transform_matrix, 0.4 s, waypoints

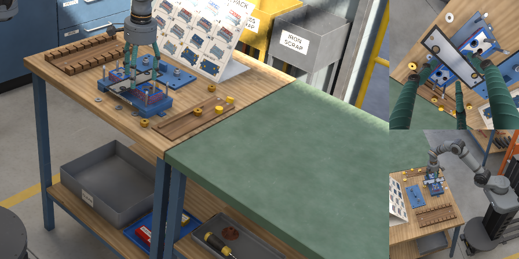R 496 -359 943, 0 0 -100, -1 100 0, 89. Base. Camera -554 -1477 1812, 64 52 -57, 68 -73 10
matrix: -1.000 -0.009 -0.005 0.496 -0.009 1.000 -0.002 -0.359 0.005 -0.002 -1.000 0.943; gripper: 0.089
base: 0.000 0.000 0.000

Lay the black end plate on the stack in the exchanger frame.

matrix: -1.000 -0.011 -0.002 0.496 -0.011 1.000 0.001 -0.359 0.002 0.001 -1.000 0.956
